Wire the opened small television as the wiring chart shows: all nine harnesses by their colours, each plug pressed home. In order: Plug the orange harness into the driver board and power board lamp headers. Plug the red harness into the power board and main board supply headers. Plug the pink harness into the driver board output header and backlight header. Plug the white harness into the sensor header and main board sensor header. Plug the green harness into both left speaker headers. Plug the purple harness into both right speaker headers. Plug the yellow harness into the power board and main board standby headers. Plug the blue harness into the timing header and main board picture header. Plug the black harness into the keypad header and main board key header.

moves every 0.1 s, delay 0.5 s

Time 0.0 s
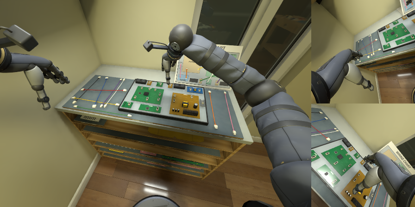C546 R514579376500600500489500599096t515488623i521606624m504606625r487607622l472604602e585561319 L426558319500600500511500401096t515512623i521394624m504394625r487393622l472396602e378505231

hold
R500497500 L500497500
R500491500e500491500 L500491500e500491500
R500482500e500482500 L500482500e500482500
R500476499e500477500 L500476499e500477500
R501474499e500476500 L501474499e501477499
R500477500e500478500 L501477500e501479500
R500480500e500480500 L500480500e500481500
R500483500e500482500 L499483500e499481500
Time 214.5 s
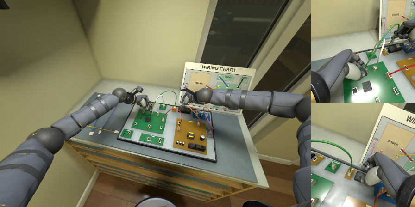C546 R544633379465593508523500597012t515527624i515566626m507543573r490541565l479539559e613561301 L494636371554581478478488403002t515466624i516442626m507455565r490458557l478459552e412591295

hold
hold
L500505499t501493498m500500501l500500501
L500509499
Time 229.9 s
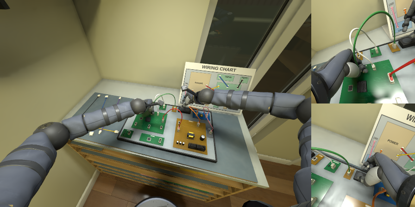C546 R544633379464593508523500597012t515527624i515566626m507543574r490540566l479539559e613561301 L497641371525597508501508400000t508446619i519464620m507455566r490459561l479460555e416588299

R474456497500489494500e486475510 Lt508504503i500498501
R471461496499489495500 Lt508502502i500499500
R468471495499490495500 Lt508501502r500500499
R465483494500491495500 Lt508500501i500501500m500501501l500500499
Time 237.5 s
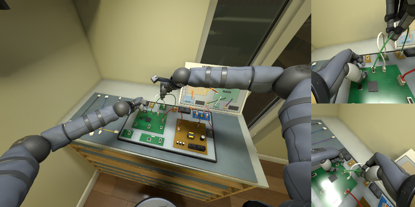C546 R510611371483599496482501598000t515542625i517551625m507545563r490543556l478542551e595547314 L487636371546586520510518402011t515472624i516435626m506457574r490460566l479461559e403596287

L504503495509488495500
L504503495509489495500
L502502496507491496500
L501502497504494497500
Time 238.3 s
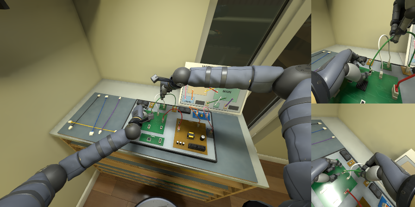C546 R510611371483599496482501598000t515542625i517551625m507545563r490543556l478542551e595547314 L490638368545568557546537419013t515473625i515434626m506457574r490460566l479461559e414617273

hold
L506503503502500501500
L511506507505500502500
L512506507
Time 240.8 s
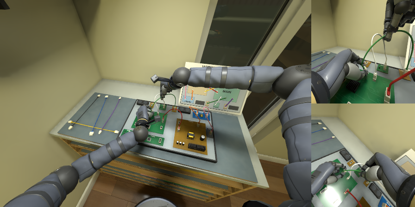C546 R510611371483599496482501598000t515542625i517551625m507545563r490543556l478542551e595547314 L495639371543565563548542423002t515466624i516442626m506456567r491459560l479460554e421619274

L500494501489510509500
L501495501489510509500t501491498i501509498m500500499r500500499l500499499e490474522
L501496501489510510500t501490497i501510497m500499498r500499498e492474522
L500497502489510510500t502489497i502511496m500499498l500499498
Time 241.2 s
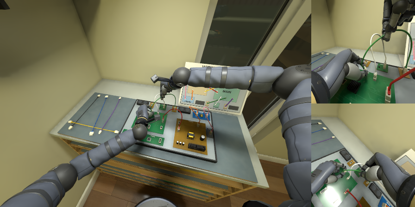C546 R510611371483599496482501598000t515542625i517551625m507545563r490543556l478542551e595547314 L495638371542573554539539417002t515466624i516442626m506456566r490458559l478460553e418615278

L501498502489510509500t501487496i502513495m500499498r500499498
L501498501489510509500t501486495i502513495
L502498501489510509500
L501499501489510510500m500500499
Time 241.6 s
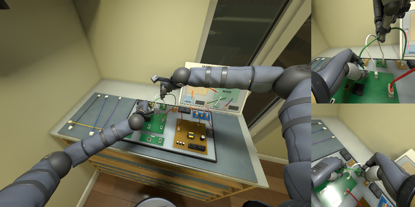C546 R510611371483599496482501598000t515542625i517551625m507545563r490543556l478542551e595547314 L495636371537586535522529407002t515466624i516442626m506456565r490458558l478459553e414605286

L501499501489510510500t502487496
L502499502489510509500
L502499501489510509500
L501499501490509509500
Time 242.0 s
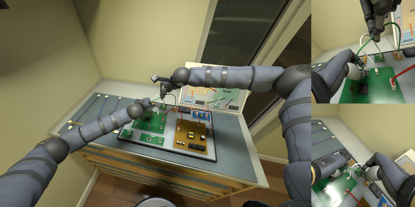C546 R510611371483599496482501598000t515542625i517551625m507545563r490543556l478542551e595547314 L495636371530594518506517402002t515466624i516443626m506455564r490457556l478458551e415596294

L502499501491508509500
L502499500493506507500t501490497i501509497
L501499500495504504500t501494498i501506498
Lt500494498m500501502r500500501l501500501
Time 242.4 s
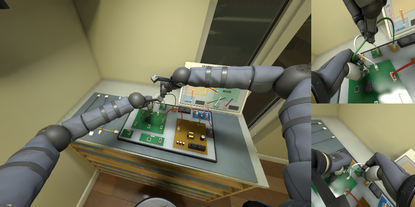C546 R510611371483599496482501598000t515542625i517551625m507545563r490543556l478542551e595547314 L495636371516599496488498401002t515466624i516443626m507455563r490457556l478458551e419588300

Li501507498r500501502
L499499500500500500500m500501502l501501502
hold
hold
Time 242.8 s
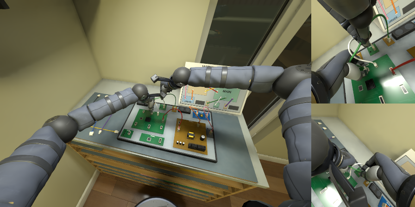C546 R510611371483599496482501598000t515542625i517551625m507545563r490543556l478542551e595547314 L495636370505599484480486403002t515466624i516443626m507455563r490457556l478458551e425584303

hold
L499504500501499496500
L499507501502498493500e491506495
L499507501502498495500
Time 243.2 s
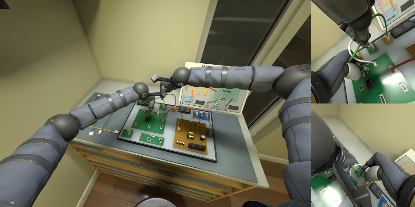C546 R510611371483599496482501598000t515542625i517551625m507545563r490543556l478542551e595547314 L495636371504599484479485403002t515466624i516443626m507456565r490458558l479459553e425584304

L500505500
L500504500
L500502501
L499502502500501500500
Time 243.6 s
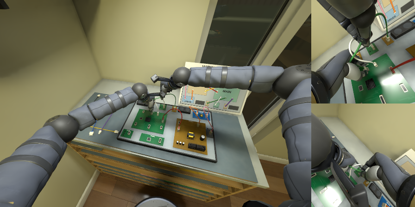C546 R510611371483598496482501598000t515542625i517551625m507545563r490543556l478542551e595547314 L495637371510598485480487403002t515466624i516443626m507456565r490458558l479459553e423585302

L497502504501502500500t501491498i501507498
L497502504503503501500t501489497i501508497l500500499
L498502502506503502500t501488497i501510497m500499499r500499498l500499499
L499501499509497503500t501487496i502511496m500499498l500499498
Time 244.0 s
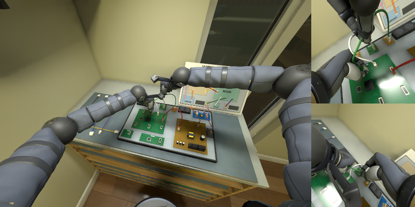C546 R510611371483599496482501598000t515542625i517551625m507545563r490543556l478542551e595547315 L495639371511598486480489403002t515467624i516443626m507456565r490458558l479459553e422586302

L500501497510491503500t501486496i502512496
L502501496509497502500i502512495
L502502496507505501500t501485496m500500499
L502502497504502500500
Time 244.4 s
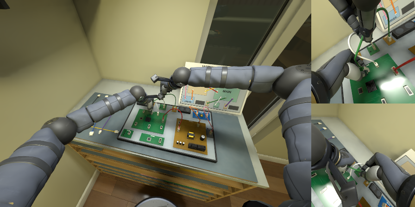C546 R510611371483599496482501598000t515542625i517551625m507545563r490543556l478542551e595547314 L494639372509599492477494403002t515467624i516444626m507455565r490458557l478459552e422586302

L502502497501495500500
L502503499498497501500
L501503502495502501500
L499503502496502501500
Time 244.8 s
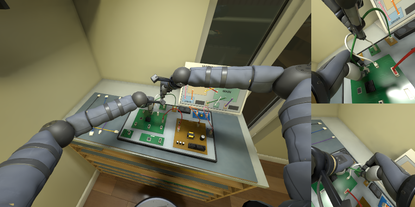C546 R510611371483599496482501598000t515542625i517551625m507545563r490543556l478542551e595547315 L495639371507600504480505402002t515466624i516443625m507455563r490457556l478458551e419588300

hold
hold
hold
L500503501498497501500t503484494i503516494
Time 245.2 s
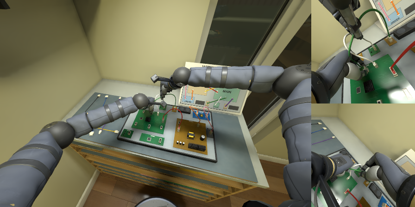C546 R510611371483599496482500598000t515542625i517551625m507545563r490543556l478542551e595547315 L495639371506600502482503402001t514465624i516443625m507455563r490457556l478458551e421588301

L500504501498496501500t504475490i505525489m500500501
L500505499503502499500t504472488i505527487
L500506498508508498500i505527487
L499507499504504499500m500500499
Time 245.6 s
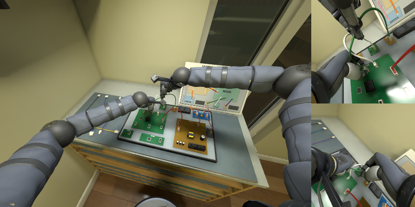C546 R510611371483599496482501598000t515542625i517551625m507545563r490543556l478542551e595547315 L495639371506600500482502402001t515465624i516443625m507455563r490457556l478458551e421588301

L499508501498498501500e504498502
L501508501496497501500
L501507501
hold
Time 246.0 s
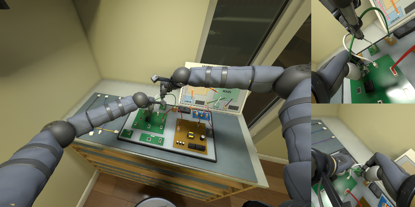C546 R510611372483598497482500598000t515542625i517551625m507545563r490543556l478542551e595547315 L495640371507600505479506402001t515465624i516444625m507455564r490457556l478458551e419589300

hold
L498508500500500500500t505468485i506531484
L498509499502500500500t506464482i507534481
L498510498506499499500t506464481i507534480
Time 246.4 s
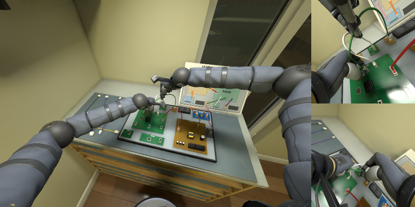C546 R510611372483599497482500598000t515542625i517551625m507545563r490543556l478542551e594547315 L495640372507600503481504402001t515465624i516444625m507455563r490457556l478458551e420588301

L499510498507499499500
L498510500501500500500
L498511502494500502500
L499511501498500501500
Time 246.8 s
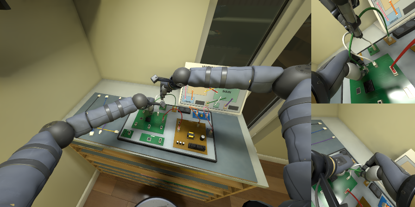C546 R510611372483599497482500598000t515542625i517551625m507545563r490543556l478542551e595547315 L495640371507600505481506402000t515465624i516444625m507455563r490457556l478458551e420589300

L500509499505500499500
L499508499503500499500
L499509501497500501500
hold
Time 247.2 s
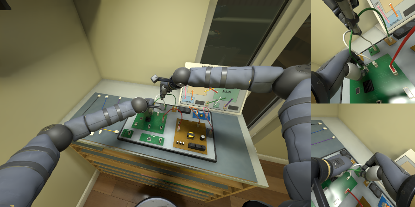C546 R510611372483599497482500598000t515542625i517551625m507545563r490543556l478542551e595547315 L495641371508599507481509402000t515464624i516443625m507455563r490457556l478458551e419590299

hold
hold
hold
Ri502488496 L499507500t503473488i505527486
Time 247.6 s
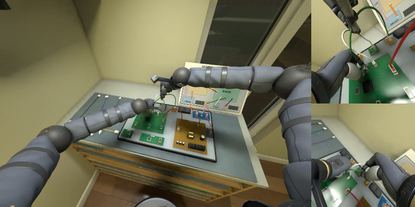C546 R510611372483599497482500598000t515542625i517551625m507545563r490543556l478542551e595547315 L495641371509599510481512403000t515464624i516443625m507455563r490457556l478458551e419591299

Rt501507497i501494498m500500502r500499502l501499501 L500505500t501490497i502510497
Rt500495499i499507500m500499507r500499503l501497503 L500503500t500501500i500499500
Rt500487500i498514500m500499507r500498508l500499505 L500501500t500502500i499498500
Rt500485500i498516500m499500506r500498507l500499504 L500500500t500503500i499498500
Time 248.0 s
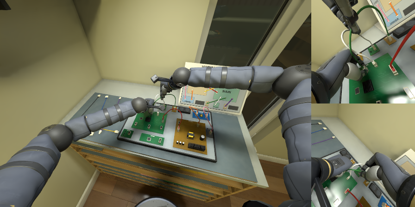C546 R510611372483599497482500598000t515542625i517551625m507545563r490543556l478542551e595547315 L495641371508599510481511402000t515464624i516443625m507455563r490457556l478458551e419591299

Rt500490500i499510500m500500502 L500499500t500504500i499497500
R500498500m500500502r500500502l500500502 L498496501t500507500i499493499m500501505r500501502l500502504
R500496499m500500502r500500502l500500502 L495494501499500499500t500505500m500501504r500502506l500501503
R500492500 L489490503496501496500i500496500m500501507r500502506l501502506
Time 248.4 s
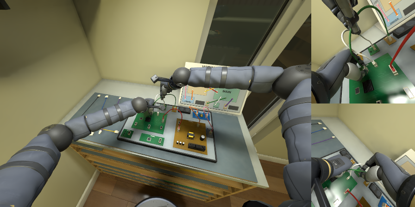C546 R510611371483599496482501598000t515537624i516557625m507544569r490542560l479540554e595547314 L495641371508599509481510402003t515466624i516441626m507455563r490457556l478458551e418591298

R500488500m500500502 L484486505494502492500r500501503l501501504e482488498
R500483500l501500501 L478482506493503490500m499499504r500500502l501501504
R499479499 L476480506493503490500i500501500m499500502r500500502l500500502
R497479500i500499500e498487499 L476479506494503491500m500500502r500500502
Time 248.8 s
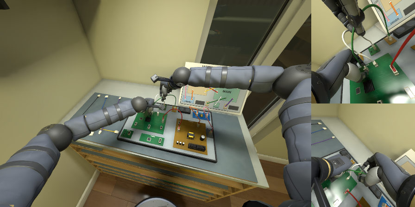C546 R510610371483598496482501598013t515527624i515567625m507544572r490540565l478540558e595546314 L494640371508599508481510402012t515472624i515435625m507456566r490459559l478460554e417590298

R496483501l500499501 L479481505495502494500m500500502r500500502l500500501
R497490501 L487488504498501497500m500500502
Lm500500502
R500500500
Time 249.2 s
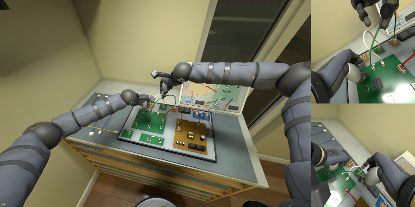C546 R510603371483598497482500598014t515527624i515567625m507544574r490540566l479540559e595544313 L486633373521598498478503402013t515473624i515433626m506456571r490460564l479461559e409585297

hold
hold
hold
L499501499
